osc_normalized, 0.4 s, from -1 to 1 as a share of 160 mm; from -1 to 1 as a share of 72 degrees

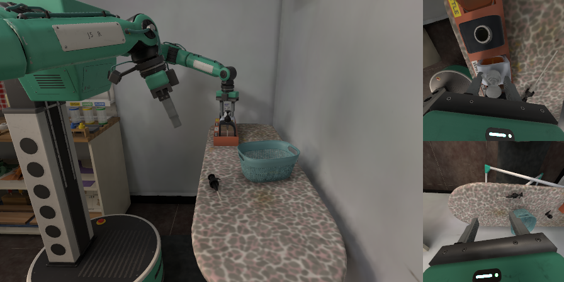R 461 -297 1005, 33 8 -94, -25 97 0, 71. L 613 387 841, -1 -1 -100, 92 -40 0, 48. Base. Camera 579 -910 1170, -4 94 -35, 100 4 -1

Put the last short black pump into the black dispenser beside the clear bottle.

[0.000, 0.000, 0.000, 0.000, 0.000, 0.000, -0.29, 0.001, -0.005, 0.210, -0.003, 0.003, -0.008, 0.12, 0.000, 0.000, 0.000]
